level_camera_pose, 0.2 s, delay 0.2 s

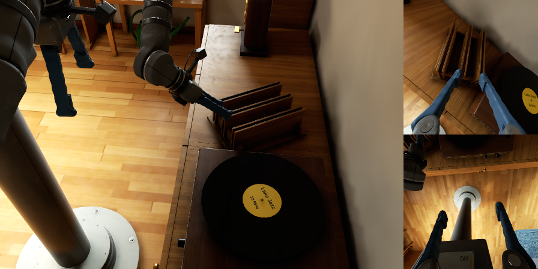R -237 432 516, 0 100 0, -2 0 -100, 124. L 56 706 735, 70 71 12, 38 -23 -90, 45. Camera 850, 0 74 67, 100 0 0
R441608379500600500498500400124 L514676434570571512538477410045

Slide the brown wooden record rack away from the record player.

L520681440565570528539500408045
